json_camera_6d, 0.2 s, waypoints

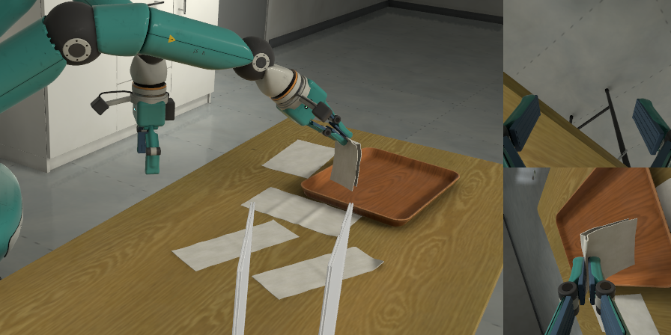R 162 -60 1266, 69 51 51, -60 80 1, 2. L -201 -9 1348, -8 92 38, -28 -39 88, 96. Camera 1280, 7 -92 -38
{"right": {"position": [0.162, -0.060, 1.266], "rotation": [0.403, 0.312, -0.860, -0.602, 0.799, 0.008], "gripper": 0.002}, "left": {"position": [-0.201, -0.009, 1.348], "rotation": [-0.957, 0.042, -0.289, -0.282, -0.388, 0.878], "gripper": 0.096}}

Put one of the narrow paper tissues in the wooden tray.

{"right": {"position": [0.203, -0.063, 1.289], "rotation": [0.341, 0.341, -0.876, -0.511, 0.849, 0.132], "gripper": 0.005}, "left": {"position": [-0.201, -0.009, 1.347], "rotation": [-0.956, 0.042, -0.289, -0.282, -0.388, 0.878], "gripper": 0.096}}
